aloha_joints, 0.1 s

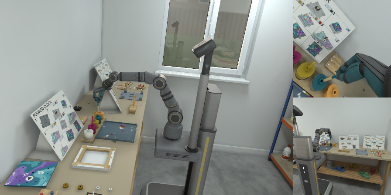R joints 2 23 -2 74 3 46 -3, 611 -21 1005, 0 0 -100, 100 -4 0, 0, tips 13 31 105, 17 41 105, 3 45 106. Torso joints 446. Base. Camera 225 1513 1625, 3 -94 -34, -99 -6 9
[0.040, 0.396, -0.037, 1.293, 0.045, 0.803, -0.051, 0.00, 0.013, 0.031, 0.105, 0.017, 0.041, 0.105, 0.003, 0.045, 0.106, 0.446, 0.000, 0.000, 0.000]

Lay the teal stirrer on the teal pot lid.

[0.039, 0.401, -0.037, 1.309, 0.045, 0.782, -0.050, 0.00, 0.011, 0.035, 0.103, 0.017, 0.040, 0.105, 0.004, 0.041, 0.104, 0.446, 0.000, 0.000, 0.000]
